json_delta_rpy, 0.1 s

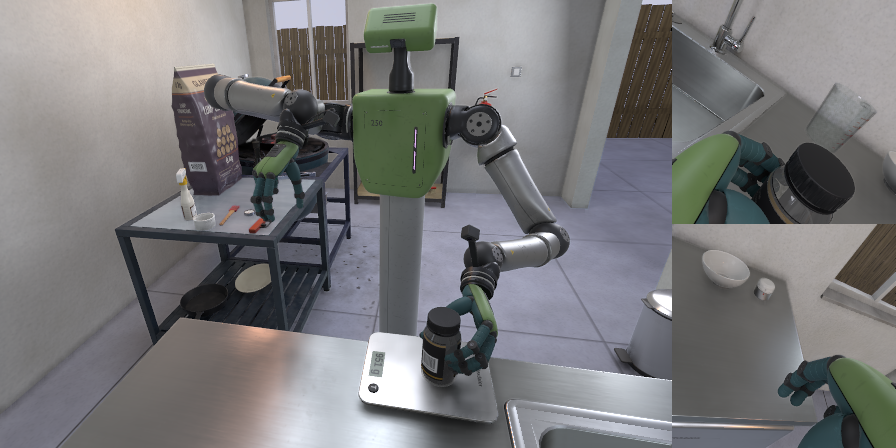R 547 -105 1152, 6 11 -99, 97 -26 3, 74, tips 15 2 125, 24 91 125, 6 92 125, -10 40 66, -21 39 60. L 655 250 994, 71 -60 -38, -64 -77 0, 51, tips 15 -12 124, 21 -77 125, 5 -79 125, -12 -79 121, -28 -72 109. Camera 1144 307 1448, -81 -40 -43, -42 91 -5

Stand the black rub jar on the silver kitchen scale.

{"left": {"rotation": {"roll": 0.1, "pitch": -0.2, "yaw": 0.0}, "grip": 0.55, "little": {"little_x": 0.0, "little_y": -1.0, "little_z": 0.0}}}
